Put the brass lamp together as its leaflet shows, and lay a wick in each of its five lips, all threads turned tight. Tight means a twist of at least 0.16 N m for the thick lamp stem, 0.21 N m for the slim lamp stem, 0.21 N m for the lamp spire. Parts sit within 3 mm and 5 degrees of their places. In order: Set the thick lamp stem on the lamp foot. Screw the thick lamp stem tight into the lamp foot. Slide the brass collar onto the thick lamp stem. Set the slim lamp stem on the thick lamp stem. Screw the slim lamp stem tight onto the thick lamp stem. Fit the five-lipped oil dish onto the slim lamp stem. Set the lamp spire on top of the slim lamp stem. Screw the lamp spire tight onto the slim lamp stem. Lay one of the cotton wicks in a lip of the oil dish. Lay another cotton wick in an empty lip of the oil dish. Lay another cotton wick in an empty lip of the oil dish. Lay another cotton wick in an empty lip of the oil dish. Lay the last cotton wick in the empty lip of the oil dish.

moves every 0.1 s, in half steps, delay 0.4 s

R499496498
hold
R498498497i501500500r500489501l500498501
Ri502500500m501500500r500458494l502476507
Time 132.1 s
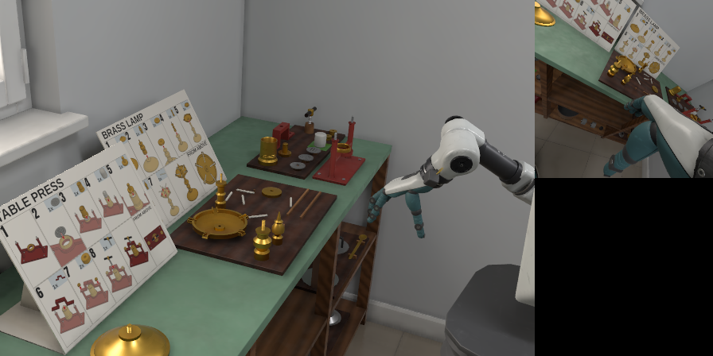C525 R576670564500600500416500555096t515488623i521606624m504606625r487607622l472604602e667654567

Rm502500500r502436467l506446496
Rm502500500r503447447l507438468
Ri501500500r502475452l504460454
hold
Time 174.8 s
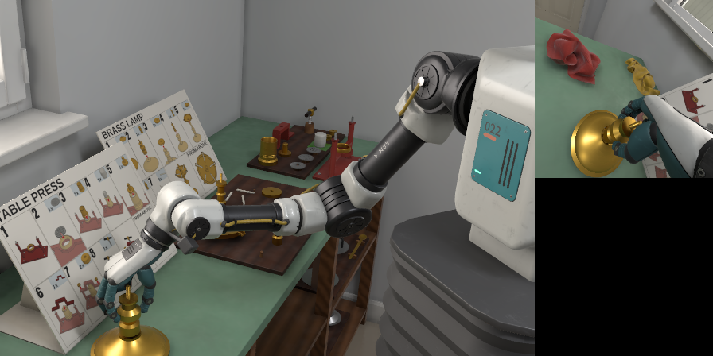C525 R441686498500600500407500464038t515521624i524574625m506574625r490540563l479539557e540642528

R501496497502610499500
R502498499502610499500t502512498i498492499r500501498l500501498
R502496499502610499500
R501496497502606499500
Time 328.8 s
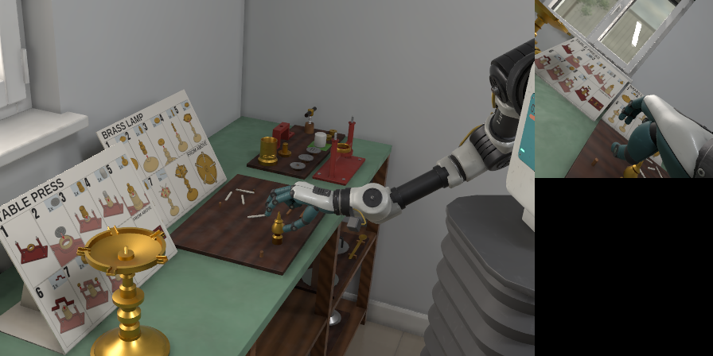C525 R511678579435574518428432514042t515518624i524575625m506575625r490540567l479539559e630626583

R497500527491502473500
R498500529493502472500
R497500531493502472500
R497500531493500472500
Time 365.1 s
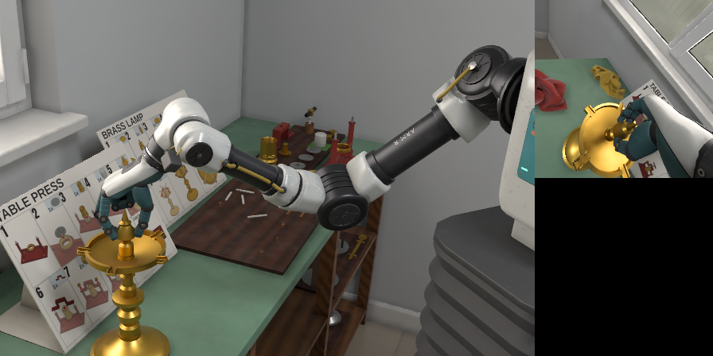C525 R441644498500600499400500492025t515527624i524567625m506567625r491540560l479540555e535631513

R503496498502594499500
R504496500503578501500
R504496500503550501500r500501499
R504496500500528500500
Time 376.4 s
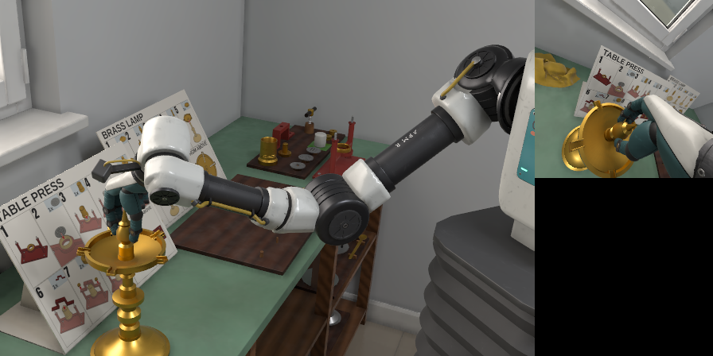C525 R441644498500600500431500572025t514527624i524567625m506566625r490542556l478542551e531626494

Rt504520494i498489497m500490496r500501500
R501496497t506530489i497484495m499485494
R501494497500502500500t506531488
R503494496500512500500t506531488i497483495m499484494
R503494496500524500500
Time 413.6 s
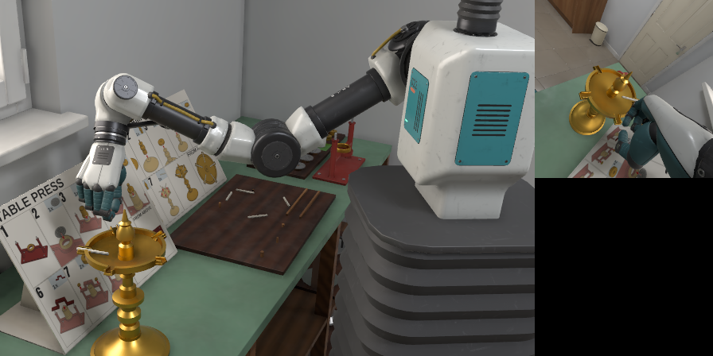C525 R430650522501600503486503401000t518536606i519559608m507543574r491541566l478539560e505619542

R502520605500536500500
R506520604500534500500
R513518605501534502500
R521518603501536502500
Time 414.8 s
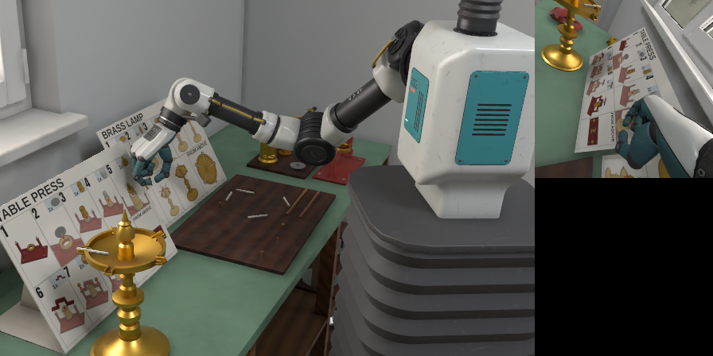C525 R439664590502600502420503440000t518536606i519559608m507543574r491541566l478539560e531632592

R567528577500530500500
R556534583500532500500
R545540587500532500500
R534544589500532500500
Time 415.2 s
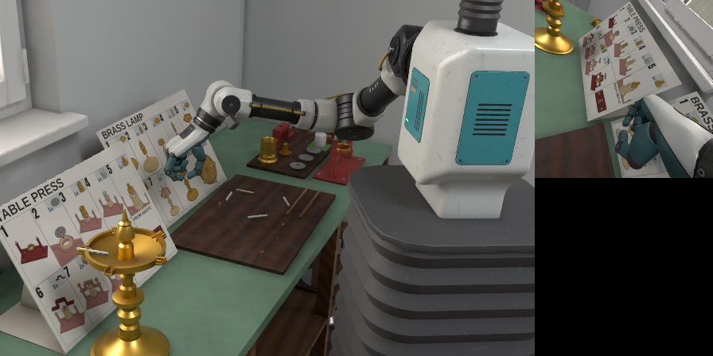C525 R456669606502600502409503459000t518536606i519559608m507543574r491541566l478539560e554626614

R528546590500532500500
R529546592502534499500
R529546592503534501500
R528546590503532501500
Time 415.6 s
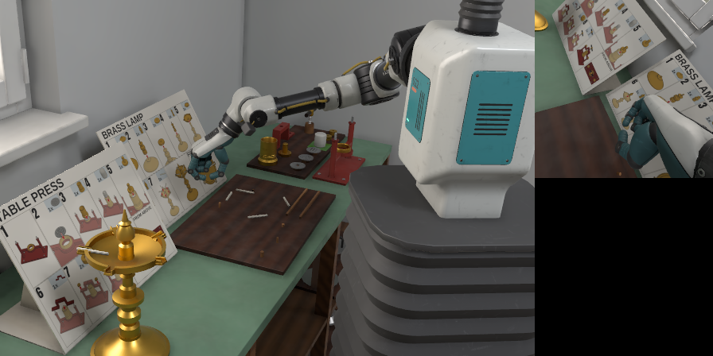C525 R467677625502600501402502481000t518536606i519559608m507543574r491541566l478539560e567608628

R526546586503530501500
R521546571502524499500
R514548549502518499500
R507544524500510500500
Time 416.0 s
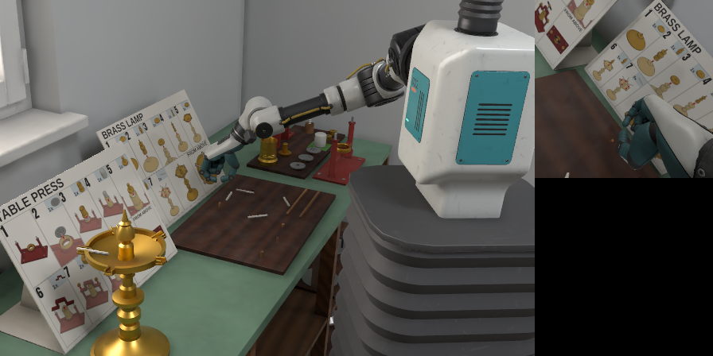C525 R473688645502600501400502506000t518536606i519559608m507543574r491541566l478539560e570609628

R503534505
R501518497503502501500
R501506497
hold
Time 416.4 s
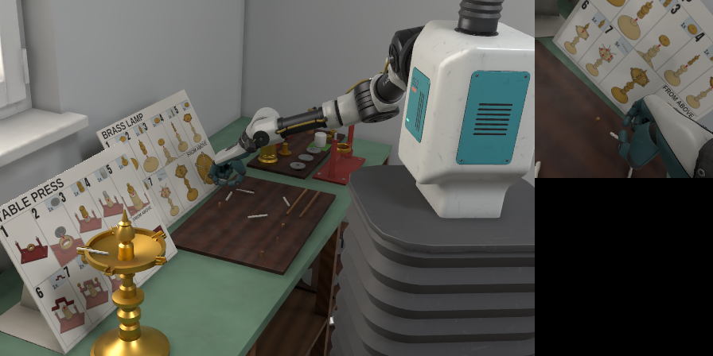C525 R477699659503600501402502522000t518536606i519559608m507543574r491541566l478539560e567617623

hold
hold
hold
hold
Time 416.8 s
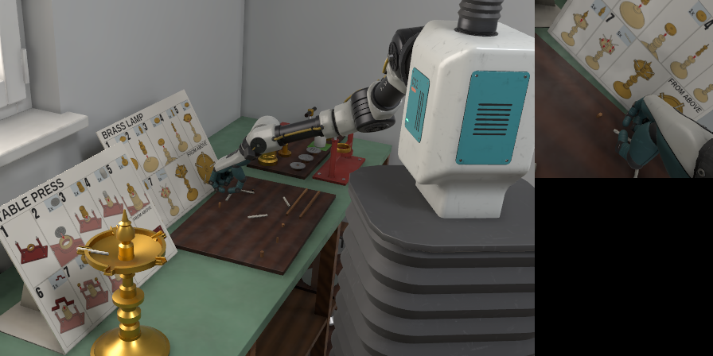C525 R477703660502600501403502523000t518536606i519559608m507543574r491541566l478539560e565622619

R497494495
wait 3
R503504496t500497501i500503500
R504514495500498500500
R503522496
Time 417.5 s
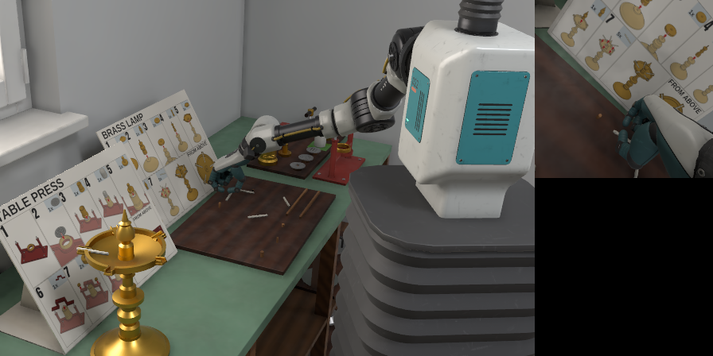C525 R477703659502600501403502523000t518536606i519559608m507543574r491541566l478539560e565622619

R501522497t500499500
R503516496
R503506496
hold
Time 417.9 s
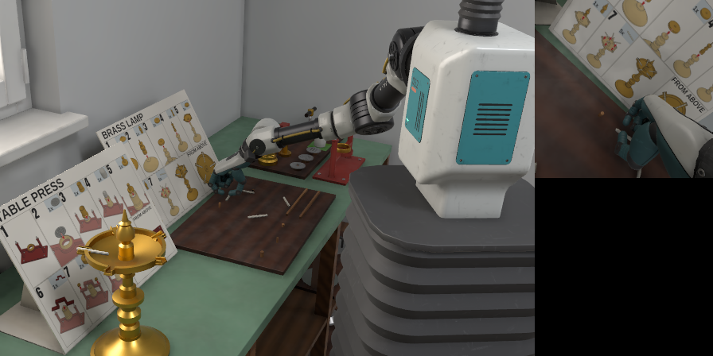C525 R477705659502600501403502522004t518533607i519561608m507543574r491541566l478539560e565623618

Ri499500500
hold
hold
Rt500505500i500496501
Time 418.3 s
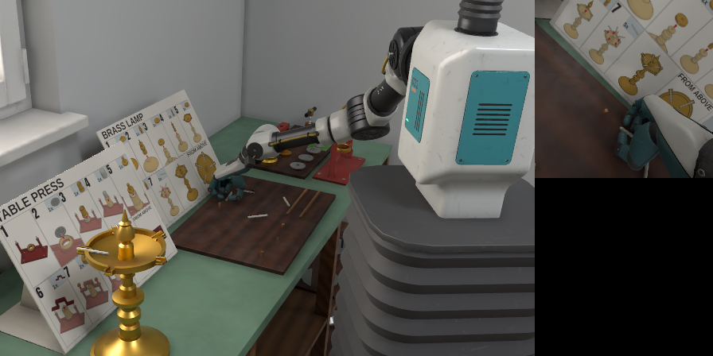C525 R477709659502600501403502522004t518533607i519561608m507543574r491541566l478539560e562626616

hold
R501498497i501496501
Ri501495500
Ri501495500
Rt500496500i500495500
Rt500498500i499500500
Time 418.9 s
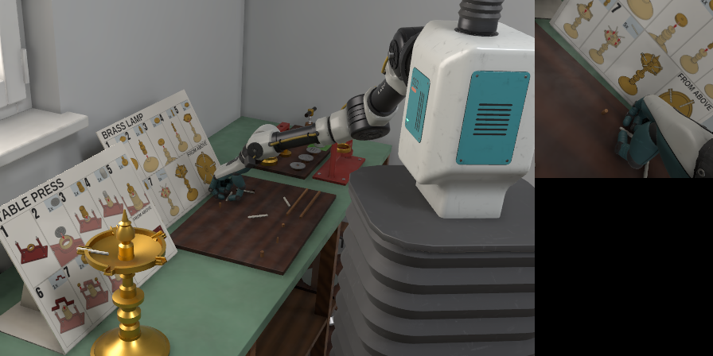C525 R477708659502600501403502522000t518536607i518559608m507543574r491541566l478539560e562626616

Rt500501498i500499499m500500498r500500498l500500499
Rt500505498i500497498m500500497r500500497l501500497
hold
Rm500500497r499500497
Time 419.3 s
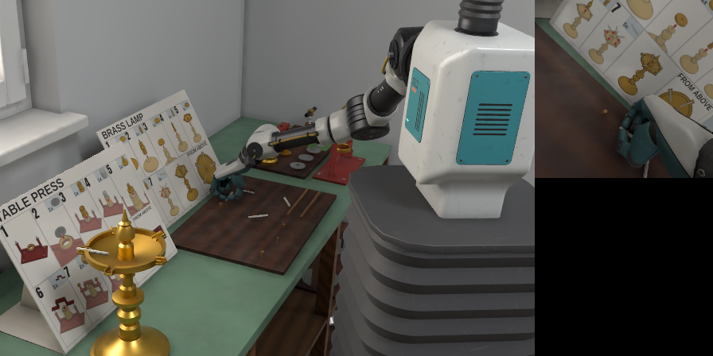C525 R477709659502600501403502522000t518537607i519554608m507543574r491541566l478539560e562626616

Rm500500497r499500497l500500498
Rm500500497l500500498
Rm500500497r500500497l500500498
Rm500500497l501501498
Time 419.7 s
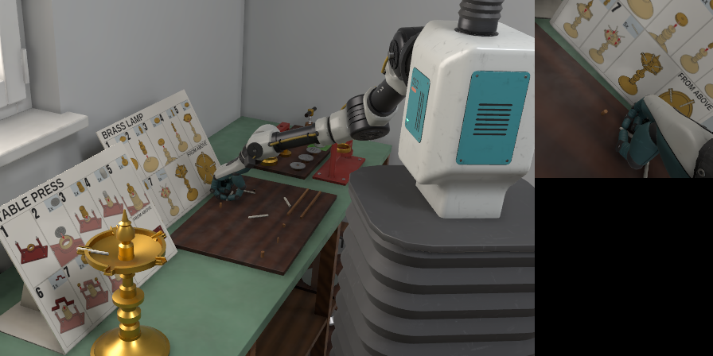C525 R477709659502600501403502522000t517537606i519553607m507543572r491540564l479539557e562626616

R501486497
R501466497m500500497r500501498l500501498
R495442491500502500500
R489426476498504501500
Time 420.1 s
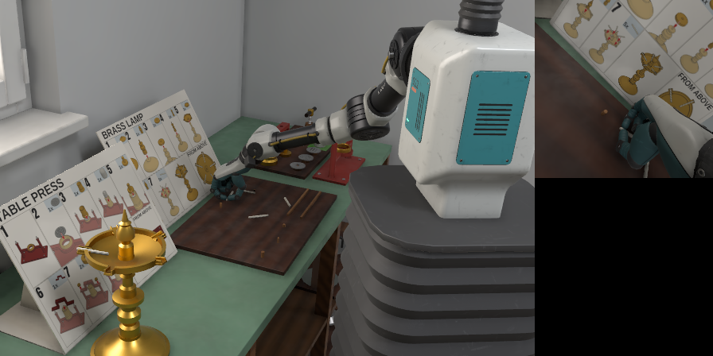C525 R477709659502600501403502522000t517537606i519553607m507544568r490540560l479539555e562626616

R484418459496506500500
R474418441494508501500i501496498m500501500r500501499l500501499
R468418431494510501500
R466416427494510501500
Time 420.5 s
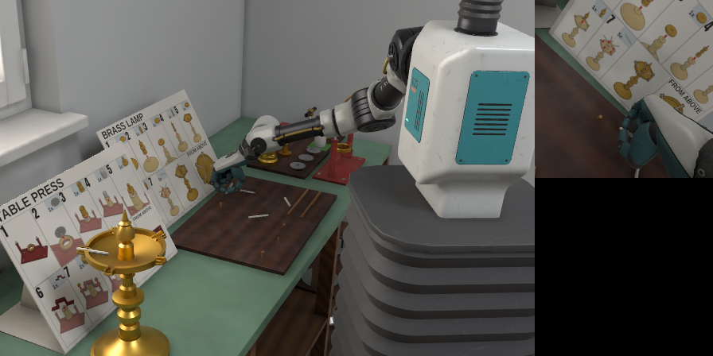C525 R477701658502600501403502523000t517537606i519553608m507544565r490541558l478540553e566622619

R467418429494510501500
R468420431492510502500
R468416431492510502500
R468416431492510502500
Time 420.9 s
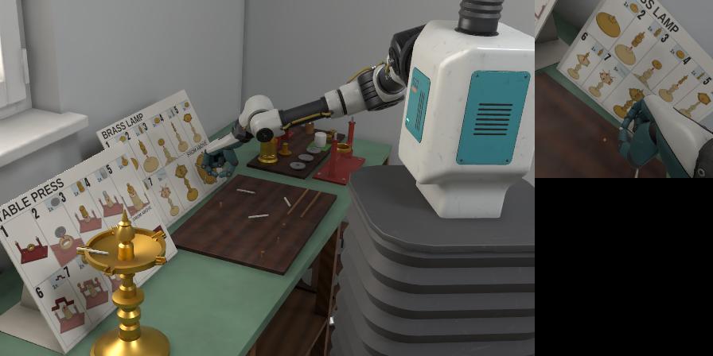C525 R471683646501600497404502529000t517537606i519553608m507544564r490542557l478541552e570611627

R467422434494510501500
R470428439494508501500
R475440448495506503500
R481452458497506502500
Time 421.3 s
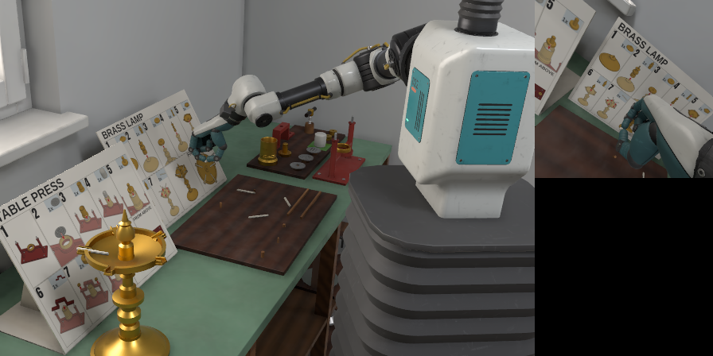C525 R464666631499600493407502536000t517537606i519553608m507545564r490542557l478541552e567600631

R489468472
R495484487
R498494497500500500500
R499498498
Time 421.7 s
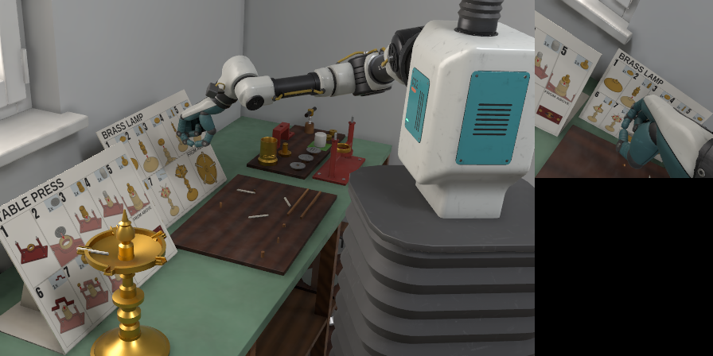C525 R458652619497599489409502542000t517537606i519553608m507545564r490542557l478541552e563603630

hold
hold
hold
hold
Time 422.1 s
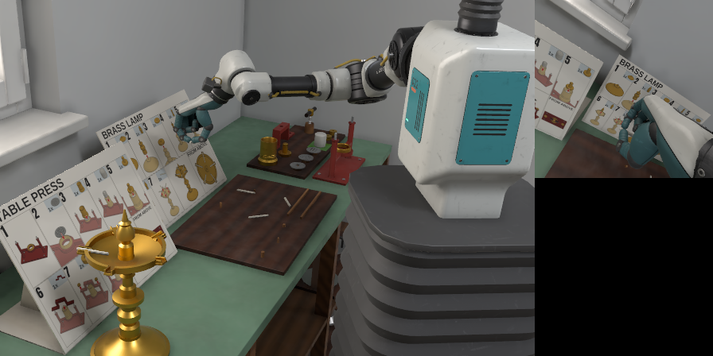C525 R457649617497599488410502543000t517537606i519553608m507545564r490542557l478541552e561608627

R499498498
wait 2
R501498497
hold
B500500501
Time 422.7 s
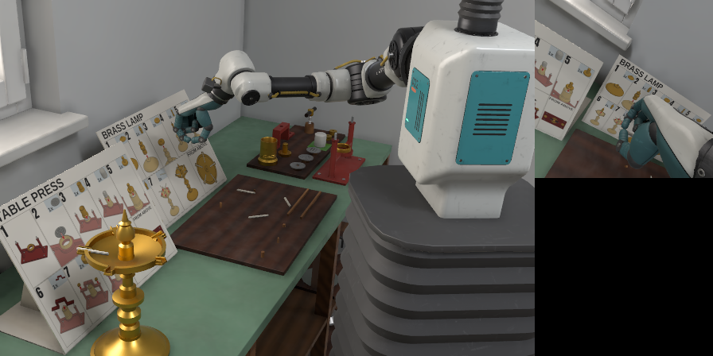C525 R456650617497599488409502542000t517537606i519553608m507545564r490542557l478541552e560608627

B499502508
B498507520
B497511535
B495515548
Rt501502500i501495497 B494518558
B493521565
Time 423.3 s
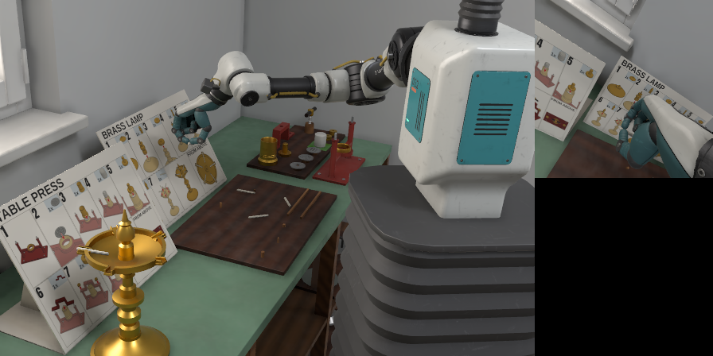C525 R455650615497599488409502541000t517537606i519553608m507545564r490542557l478541552e560609626

B492522570
B492522571
B492522570
B493520566
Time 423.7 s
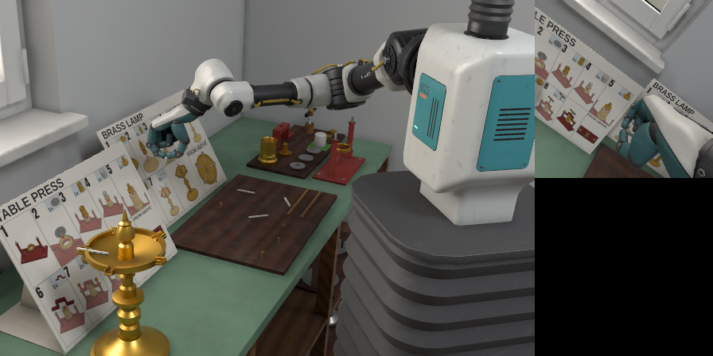C525 R443650587499599488404502526000t518537606i520553608m507545564r490542557l478541552e547609617

B494517557
B495514547
B496511534
B498506520
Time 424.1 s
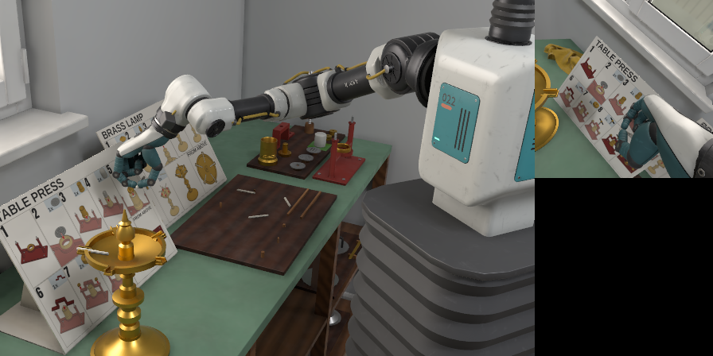C525 R435650547502599488400502505000t518537607i520552607m507545564r490542557l478541552e529609598

hold
hold
R487496485498502501500 B500500500
R473490465498504501500
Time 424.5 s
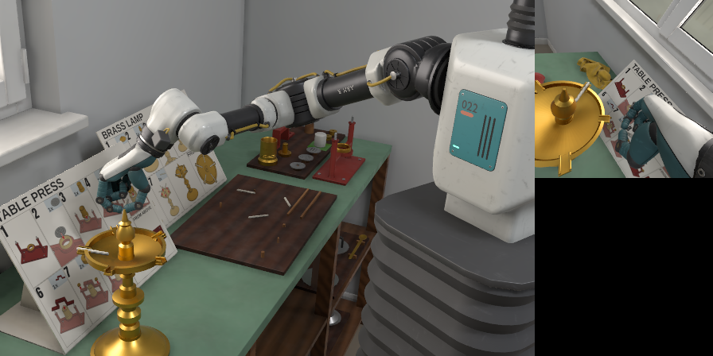C525 R434650522503599488400502492000t518537607i520552607m507545564r490542557l478541552e520609583

R462488441497506499500
R454486427496508500500
R449484414496508500500
R452482407494510501500
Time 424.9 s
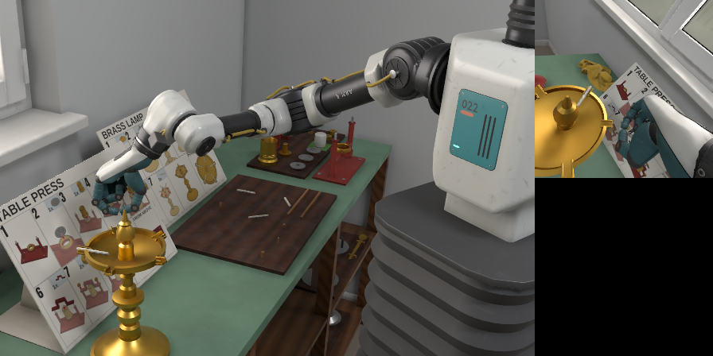C525 R431650520503599487400502493000t518537607i520552607m507545564r490542557l478541552e519612579

R470480398493512499500
R494478400491514500500
R533476412492514502500
R569480427492512502500
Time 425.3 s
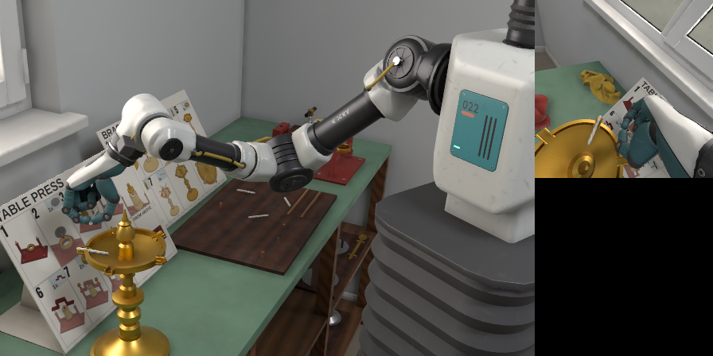C525 R421647504503599484400502498000t518537607i520552607m507545564r490542557l478541552e513630550

R582488442494510501500
R576498455496510500500
R552520471496506500500
R526538485498502501500
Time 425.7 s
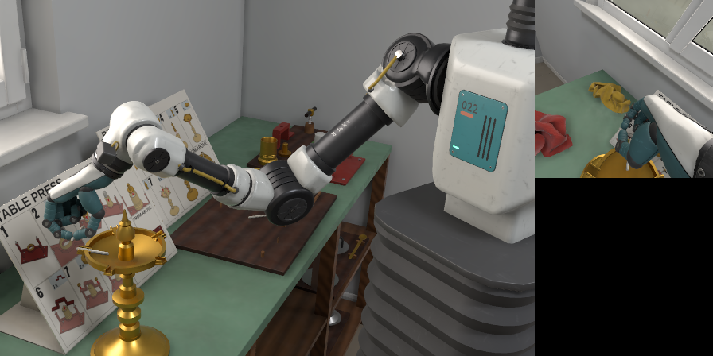C525 R423643483501597477400502508000t518537607i520552607m507545564r490542557l478541552e511634523

R510536494
R503522498
hold
hold
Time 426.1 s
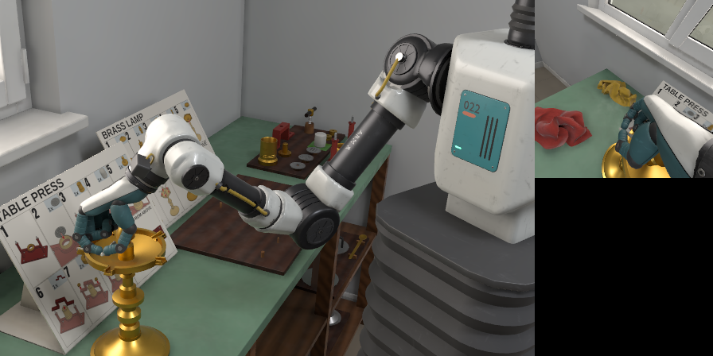C525 R436645475498597474401502513000t518537607i520552607m507545564r490542557l478541552e521641514

R503496498
hold
hold
hold
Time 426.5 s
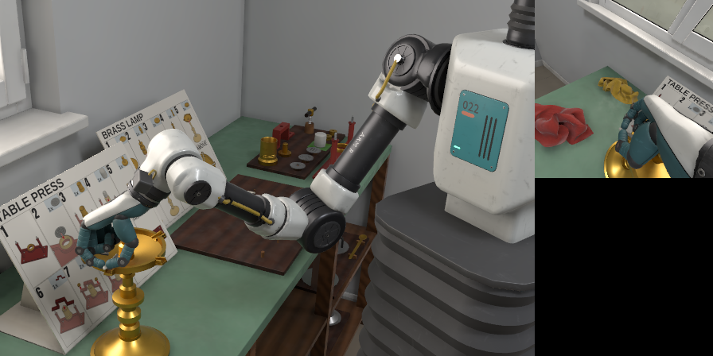C525 R437650475498597474401502513000t518537607i520552607m507545564r490542557l478541552e525643514

R503496501
R504494503
hold
R504496500
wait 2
R502502499502500499500
R501508497502498499500
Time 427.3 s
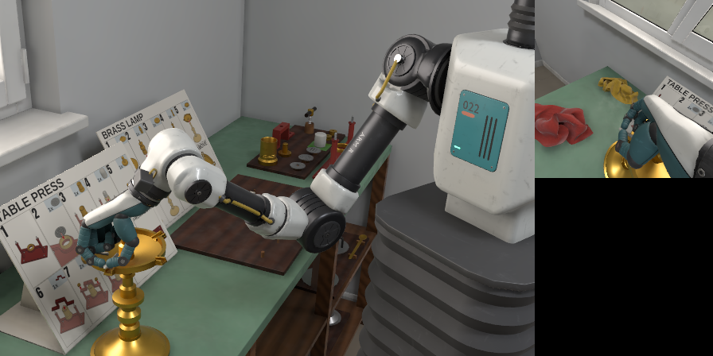C525 R437650475498597474401502513000t518537607i520552607m507545564r490542557l478541552e525643515

R501510497
R503510498t501504499i500497498
R503508498
R503504498
R503500501
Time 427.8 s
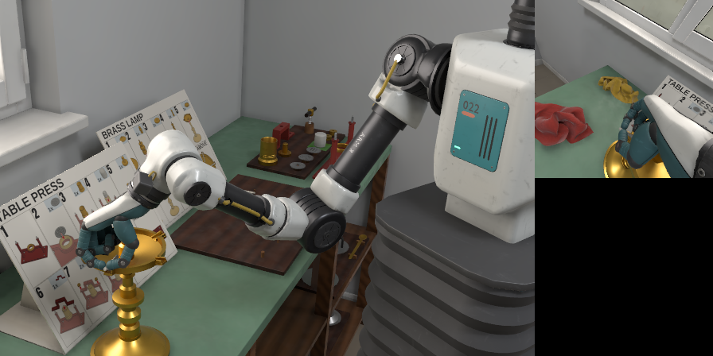C525 R437651475499597475401502513000t518537607i520552607m507545564r490542557l478541552e525643514

R503500501
hold
hold
hold
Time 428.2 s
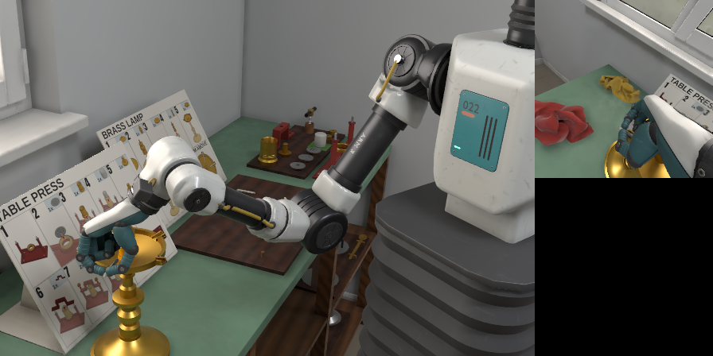C525 R437653474499597475401502513000t518537607i519553608m507545564r490542557l478541552e526644515

Rt500501499i500498498
Rt500499500i500499500
Rt500498500i500502500
Rt500496501i499504500
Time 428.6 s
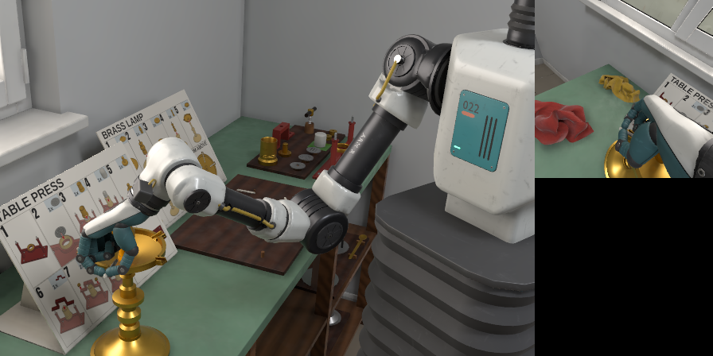C525 R437654475499597475401502513000t518538607i519553608m507545565r490542557l478541552e526644515

Rt500496500
R503494498t500499500i500505500m500500502r500500502l500500501
R502494492i500503500m500499506r500499504l500500503
R501494486m499500506l501498505
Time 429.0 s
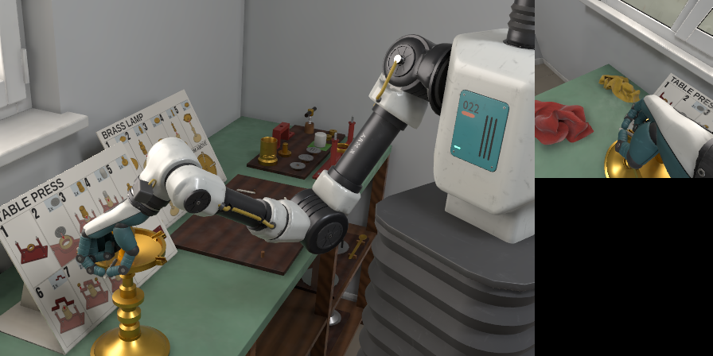C525 R437654474499597475401502513000t518536607i519554608m507545565r490542557l478541552e526644515

R500492479m499500506r500497504l500499503
R501490477503500501500t499500500m499500504r500498503
R513496481507500501500m500500502r500499503l501499503
R524500489511502499500m500500502
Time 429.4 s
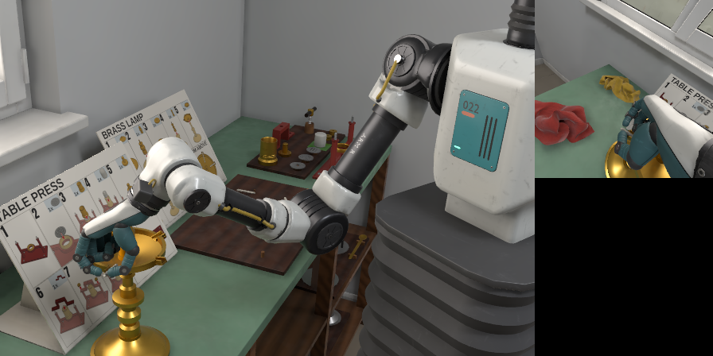C525 R437653474499597475401502513002t518534607i519559608m507544568r490541560l478541554e526644514

R523500496511502499500r500501503l501499503
R515498498507500501500r500501501
R510498501504500500500r500501501
R506500506
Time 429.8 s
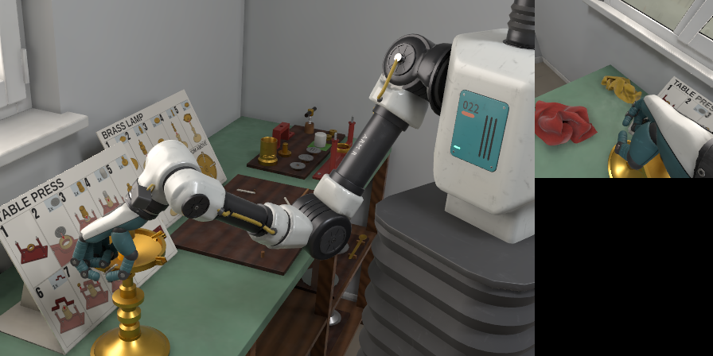C525 R438653470499598478401502513002t517535607i519559608m506544573r490539564l479540557e527643508

R505500509
R505500513
R506498515
R507500512
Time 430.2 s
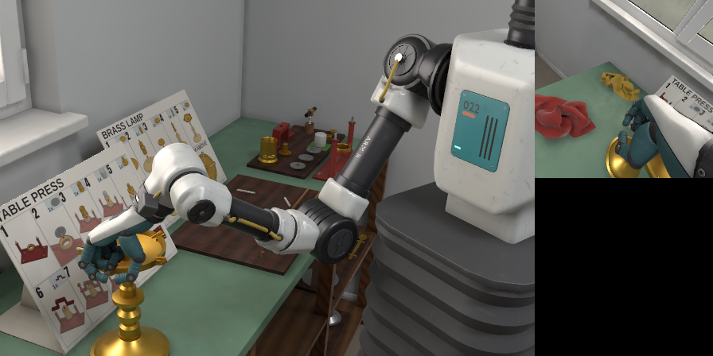C525 R440653470499598483401502514002t517534607i519559608m506544574r490540565l479539559e529644505

R505500509
R504498507
R503498505
R505498504
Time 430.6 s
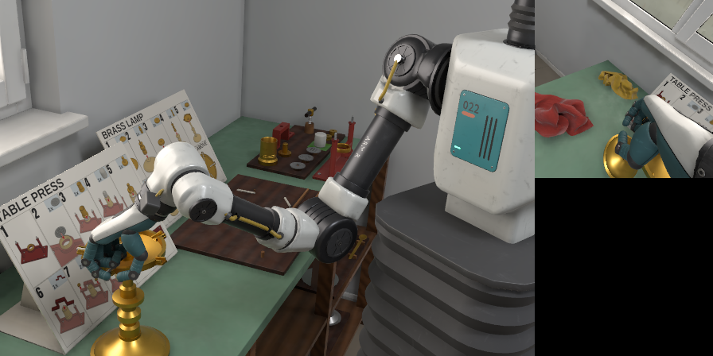C525 R441654473500599483401502514002t517534607i519559608m506544574r490540566l479539559e529644508

hold
hold
hold
hold
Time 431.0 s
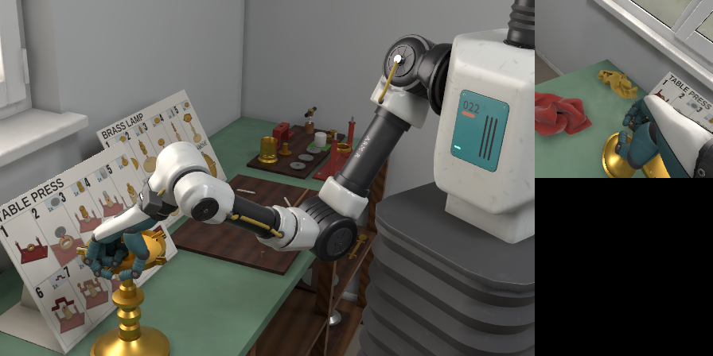C525 R441655474500598483401502514002t517534607i519559608m506544574r490540566l479539559e530645510

hold
R502496495t500498500i499502500
R501492493
R503476498
R502460503
R496442500
R485434494
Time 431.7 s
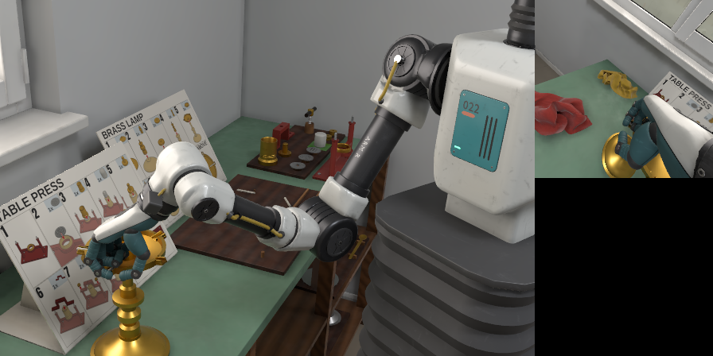C525 R441655474500598483401502514003t517534607i518560608m506544574r490540566l479539559e530645510

R463448484
R445472476
R446486473
R459492480
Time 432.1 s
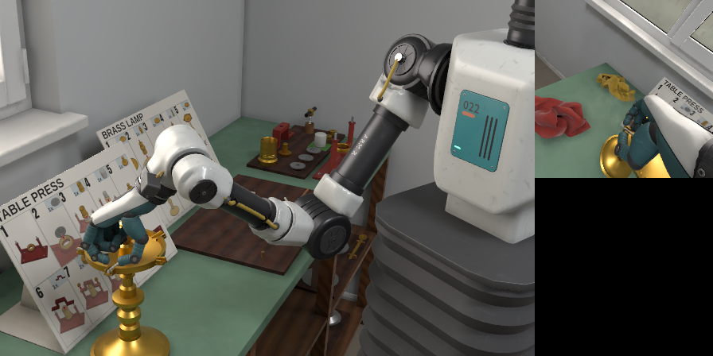C525 R440646474499598483401502514005t517533607i518561608m506544574r490540566l479539559e526643508

R481494490
R496494497
hold
hold
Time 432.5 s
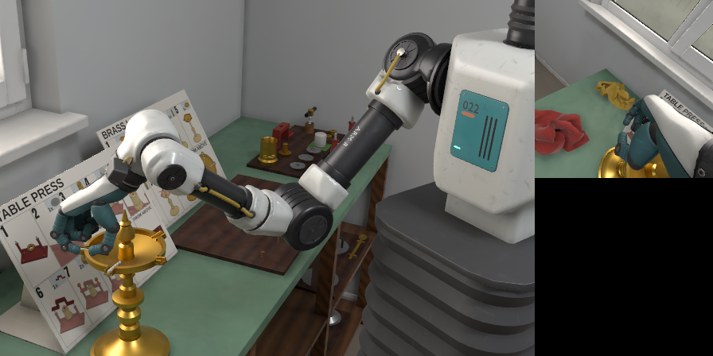C525 R431641470500599483401502514005t517533607i518561608m506544574r490540566l479539559e517635502

hold
B501498493
B502493480
B503488465
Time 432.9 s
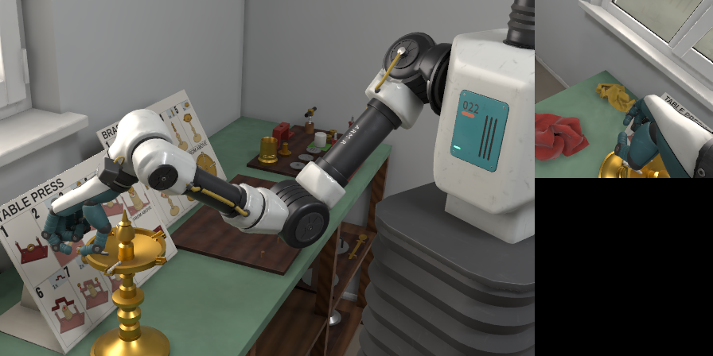C525 R428640469500599483401502514005t517533607i518561608m506544574r490540566l479539559e515633501

B503485453
B504481442
B505478435
B505477430
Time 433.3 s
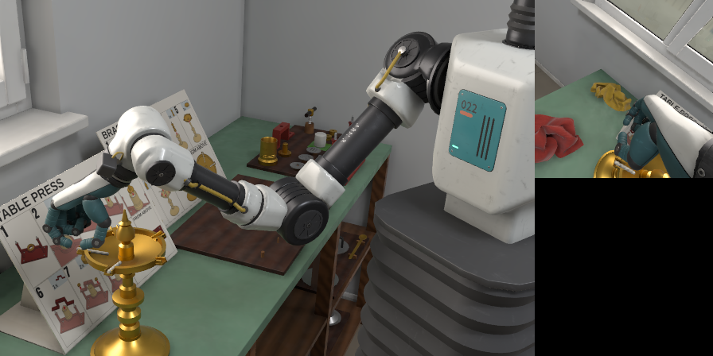C525 R426640476499599483402502518005t517533607i518561608m506544574r490540566l479539559e515633504

B505477428
R505496497 B505477430
B504479435
B504482443
